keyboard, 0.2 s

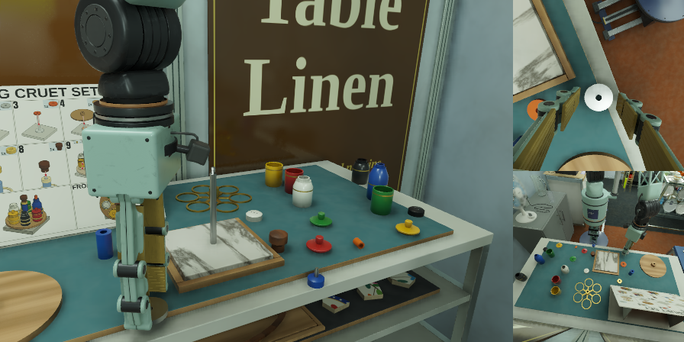R -140 336 468, 0 100 0, -4 0 -100, 70. Camera 381, 1 32 95, 100 -3 0

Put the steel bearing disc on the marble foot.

> f6 w1
